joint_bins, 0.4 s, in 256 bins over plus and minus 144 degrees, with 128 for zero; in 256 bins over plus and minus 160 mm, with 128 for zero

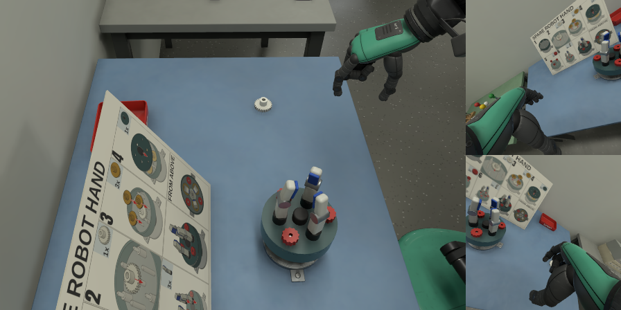R joints 77 62 -48 122 55 -103 69, 508 -264 202, 0 1 -100, 91 -42 -1, 43, tips 15 6 124, 16 85 125, 6 44 74, -10 40 66, -22 39 60. L joints 86 49 -51 112 59 -98 50, 543 178 241, 0 0 -100, -100 0 0, 96, tips 15 12 123, 21 -106 124, 4 -106 125, -12 -107 122, -28 -104 102. Torso joints 195. Base. Camera 890 177 686, -20 -59 -78, -96 29 2

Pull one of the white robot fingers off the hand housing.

149 121 106 123 135 120 152 57 128 137 128 128 121 128 128 128 128 128 128 128 128 128 128 128 128 128 128 128 128 128 255 128 128 128 128 128 128 128 128 128 128 128 128 128 128 128 128 128 128 128
